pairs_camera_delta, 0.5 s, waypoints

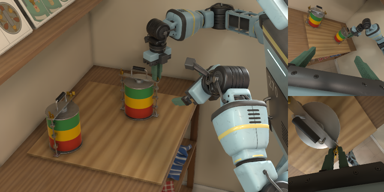R 52 -80 1777, -1 84 54, 76 -34 56, 13. L 132 -24 1248, -37 8 93, 68 -65 33, 110. Base. Camera 1074, 0 -85 -53

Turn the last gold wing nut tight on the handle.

R: position x=+1 y=+0 z=-1 rotation rx=-1.0 ry=+50.1 rz=+31.3 grip=-13 | L: position x=+1 y=+0 z=-1 rotation rx=+0.0 ry=-0.2 rz=+0.0 | base forward=+0 left=+0 turn_left=+0.0
